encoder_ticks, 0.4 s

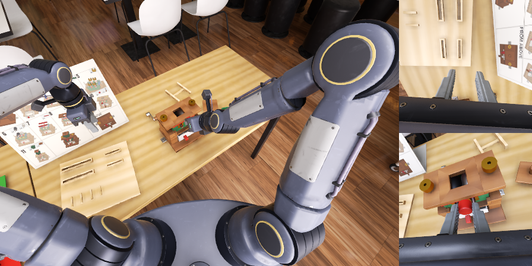R joints -16 32 3 127 10 -16 -18, 467 -20 151, 57 42 -70, 39 -89 -22, 22. L joints 45 29 48 95 -44 70 -60, 460 326 193, 0 -1 -100, 97 23 0, 34. Torso joints 493. Base. Camera 42 -7 733, 53 -6 -84, -11 -99 0
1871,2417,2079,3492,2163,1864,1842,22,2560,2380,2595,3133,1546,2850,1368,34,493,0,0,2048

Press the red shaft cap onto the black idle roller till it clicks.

1848,2553,2076,3592,2094,1483,1792,0,2405,2559,2526,3025,1446,2836,1550,34,494,0,0,2048
